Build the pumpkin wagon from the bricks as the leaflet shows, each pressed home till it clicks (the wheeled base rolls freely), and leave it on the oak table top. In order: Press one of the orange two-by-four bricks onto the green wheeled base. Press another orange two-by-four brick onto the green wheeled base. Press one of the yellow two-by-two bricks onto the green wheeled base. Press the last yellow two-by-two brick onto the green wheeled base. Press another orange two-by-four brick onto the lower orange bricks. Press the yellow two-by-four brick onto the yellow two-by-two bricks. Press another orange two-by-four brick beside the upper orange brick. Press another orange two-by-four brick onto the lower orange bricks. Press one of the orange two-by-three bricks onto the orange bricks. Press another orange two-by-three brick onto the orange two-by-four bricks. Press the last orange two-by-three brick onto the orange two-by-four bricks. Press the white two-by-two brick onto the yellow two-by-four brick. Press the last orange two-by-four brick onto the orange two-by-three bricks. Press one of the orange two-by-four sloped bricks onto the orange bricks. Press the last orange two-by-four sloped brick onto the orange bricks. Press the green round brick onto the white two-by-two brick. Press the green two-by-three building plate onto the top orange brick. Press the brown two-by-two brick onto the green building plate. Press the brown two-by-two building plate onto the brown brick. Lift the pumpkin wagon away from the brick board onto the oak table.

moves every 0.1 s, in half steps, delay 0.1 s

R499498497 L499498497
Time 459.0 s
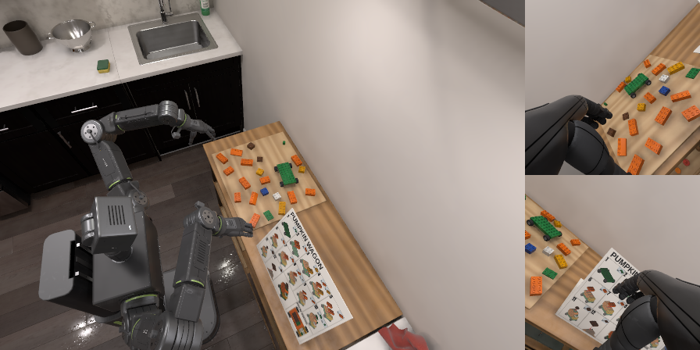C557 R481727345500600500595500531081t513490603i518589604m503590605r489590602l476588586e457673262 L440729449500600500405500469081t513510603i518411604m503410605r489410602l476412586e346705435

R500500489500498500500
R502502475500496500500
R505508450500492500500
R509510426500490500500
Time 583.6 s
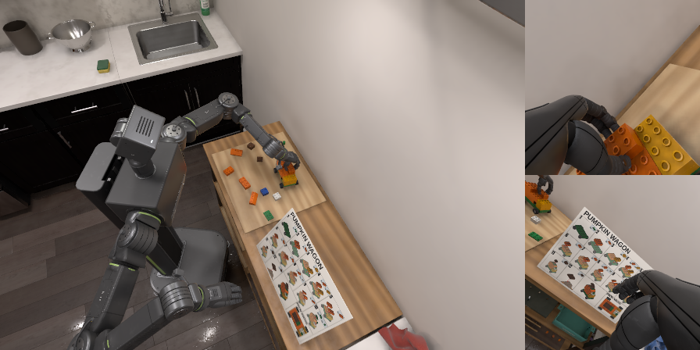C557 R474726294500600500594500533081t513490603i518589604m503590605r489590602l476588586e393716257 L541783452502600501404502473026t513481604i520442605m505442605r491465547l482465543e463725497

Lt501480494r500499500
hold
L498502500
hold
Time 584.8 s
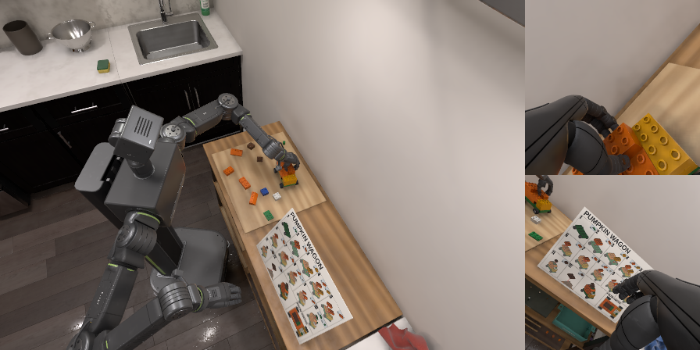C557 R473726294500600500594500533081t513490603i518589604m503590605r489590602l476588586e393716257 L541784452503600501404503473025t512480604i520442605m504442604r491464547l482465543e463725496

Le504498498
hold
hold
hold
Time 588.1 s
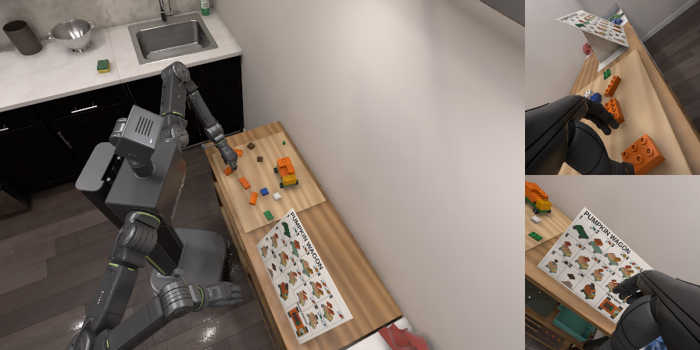C557 R474726294500600500594500533081t513490603i518589604m503590605r489590602l476588586e393716257 L463793460508599492433512573044t512489605i520433605m505432605r491466556l481466549e410695512

L492502500
hold
hold
hold
L498510500
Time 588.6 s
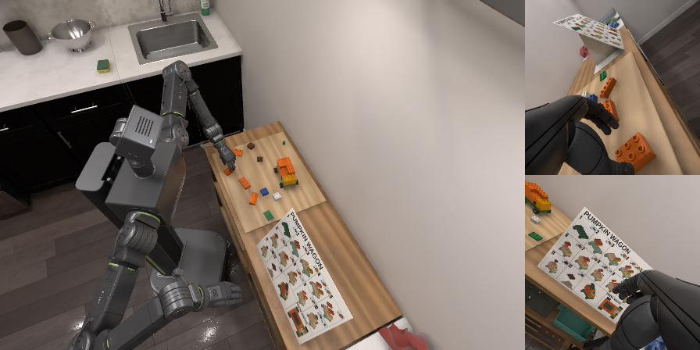C557 R474726294500600500594500533081t513490603i518589604m503590605r489590602l476588586e393716257 L462794460508599492433512574044t512489605i520433605m505432605r491466556l481466549e410694512

L498520498
L498530498
L498534498t500497500i500503500m500502500l501501501
L498530500t500495500i500505500m500505500
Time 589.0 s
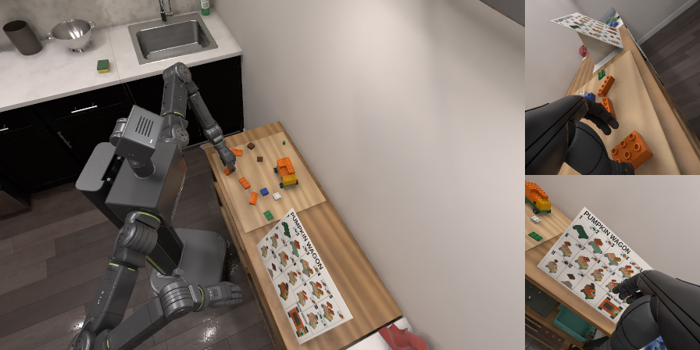C557 R474726294500600500594500533081t513490603i518589604m503590605r489590602l476588586e393716257 L462797460508599491433512574044t512489605i520433605m505432605r491466556l481466549e410700513

L498522498i500505500
L500512500t500495500i500505500m500505500
Lt500496500i500505500m500504500
Lt500495500i500505500m500504500
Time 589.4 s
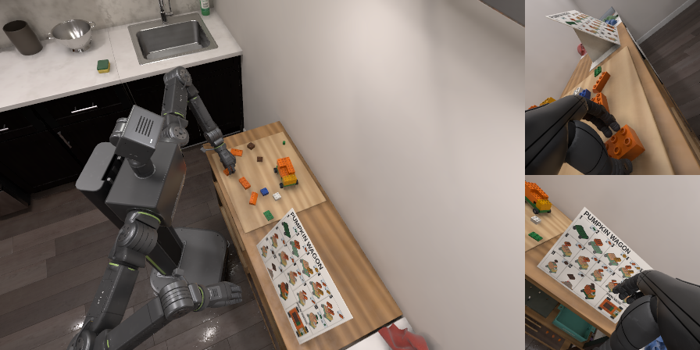C557 R474726294500600500594500533081t513490603i518589604m503590605r489590602l476588586e393716257 L462801460508599492433512574033t512484605i520439605m505438605r492466556l482467550e409703514

L498500500t500495500i500505500m500504500
Lt500500499i500500499m500505500
Lt501496499i500503499m500501500
Lt501491498i499504499m500502499r500500498l500500498
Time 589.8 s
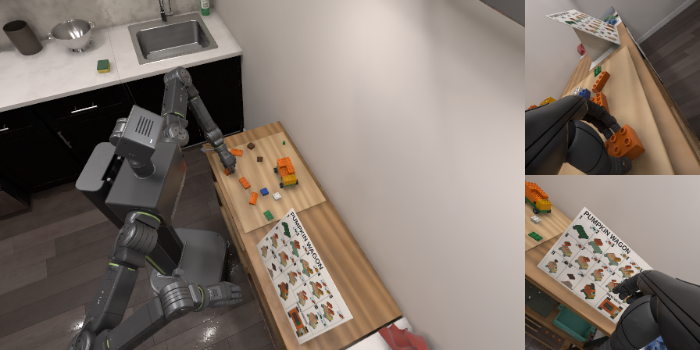C557 R474726294500600500594500533081t513490603i518589604m503590605r489590602l476588586e393716257 L462801460508599492433511574029t512483604i520441605m505441605r492466556l482467550e409703514

Lt501485497i499506499m500503498
L500490500i499506499m500504498r500500497l501500498
L500474500t501488497i500507498m500505498l501500498
L508454498500496500500r500500498
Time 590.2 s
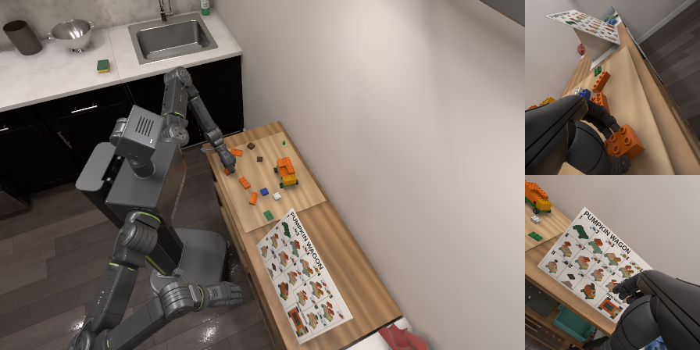C557 R474726294500600500594500533081t513490603i518589604m503590605r489590602l476588586e393716257 L462799460508599492433511574027t512481604i520441605m505441605r492466553l483467548e409702514

L526436495500488500500r500500498l500500498
L552430491500476500500i499507499r500500498l500500498
L576438488500466500500e462538503
L594450486500458500500r500500498l500499498e484572508
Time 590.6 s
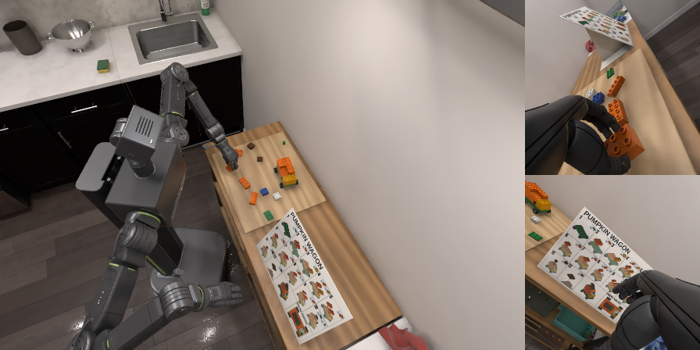C557 R474726294500600500594500533081t513490603i518589604m503590605r489590602l476588586e393716257 L469789459508599493425511566027t512481604i520441605m505441605r492467551l482467546e405699513

L604460486500452500500
L608462486500450498500
L610464486500450496500r500499498l500499499
L608466484502450496500
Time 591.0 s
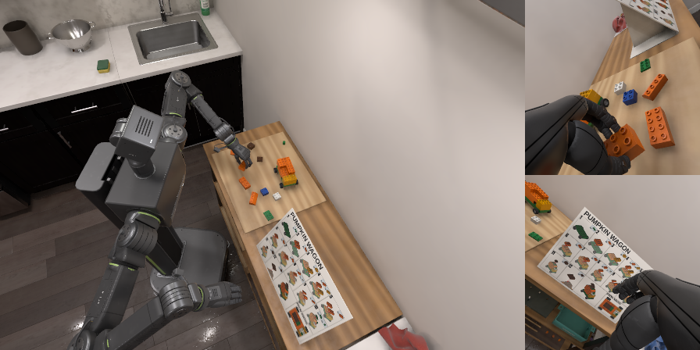C557 R474726294500600500594500533081t513490603i518589604m503590605r489590602l476588586e393717257 L487783456509599495410510542027t512481604i520441605m505441605r492466549l482466544e411712515

L608468484502450498500
L608472484502450498500
L608474484500450498500
L608478482500450498500t502488498r500499499l500499499
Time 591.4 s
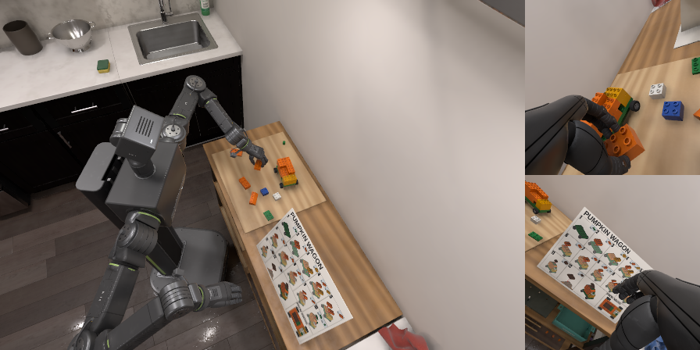C557 R474726294500600500594500533081t513490603i518589604m503590605r489590602l476588586e393717257 L505778454510599498402510515027t512481604i520441605m505441605r492466548l482465544e430716513

L608478482502450498500
L604482482502452498500e621506454
L600486484502452498500e613498450
L586494486502460498500
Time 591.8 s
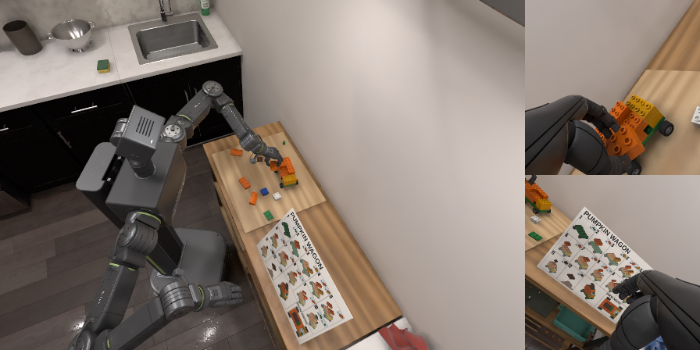C557 R474726294500600500594500533081t513490603i518589604m503590605r489590602l476588586e393716257 L523775451510599501401510486027t513481604i520441605m505441605r492465547l482464543e450718506

L566506489502470498500
L542512493502480498500
hold
hold
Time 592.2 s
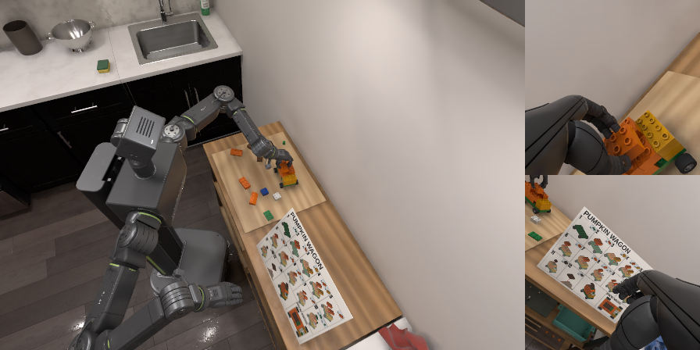C557 R474726294500600500594500533081t513490603i518589604m503590605r489590602l476588586e393717257 L533776449510599504405511472027t513481604i520441605m505441605r492465547l482464543e459719500

hold
hold
hold
L500504500494500500500
L500508502490500500500
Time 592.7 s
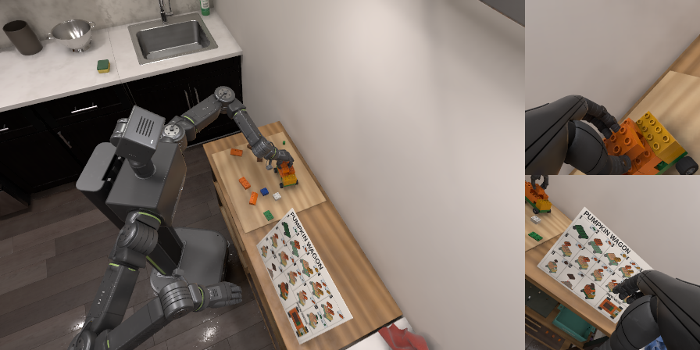C557 R474726294500600500594500533081t513490603i518589604m503590605r489590602l476588586e393717257 L533776449511599503405511472027t513481604i520441605m505441605r492465547l482464543e460719500

L498514502
L498518502
L498518502
L500516504
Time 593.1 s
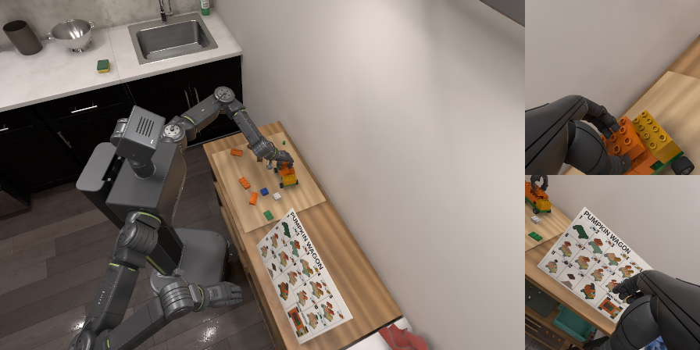C557 R474726294500600500594500533081t513490603i518589604m503590605r489590602l476588586e393717257 L533779449511599500405510472027t513481604i520441605m505441605r492465547l482464543e459720501

hold
hold
L498500502
hold
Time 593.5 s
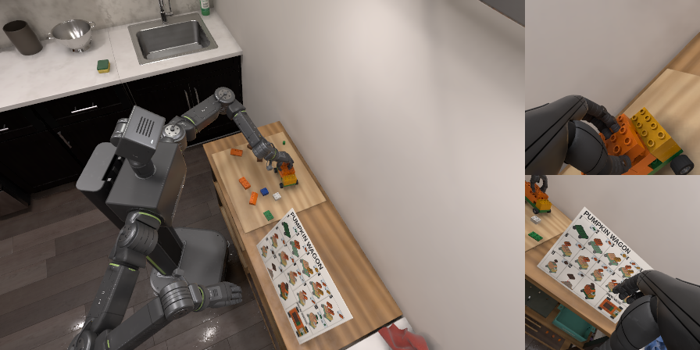C557 R474726294500600500594500533081t513490603i518589604m503590605r489590602l476588586e393717257 L533780450511599500405510471027t513481604i520441605m505441605r492465547l482464543e459720501

hold
hold
Lt501493499i499504499m500503500r500499500
Lt500499500i500501500m500501500r500499500
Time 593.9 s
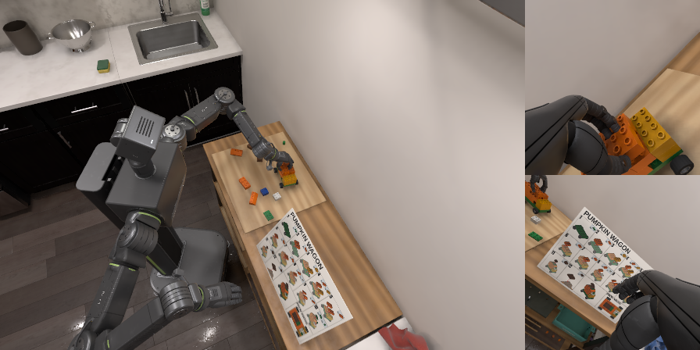C557 R474726294500600500594500533081t513490603i518589604m503590605r489590602l476588586e393717257 L533780450511599500405510471028t513481604i520441605m505441605r492465547l482464543e459720501

Lt500501500i500499500m500499500r500501500
L498498500t500501500i500498500m500498500r500501500
L498492500t500501500i500497500m500497500
L498486500t500499500i500499500m500499500
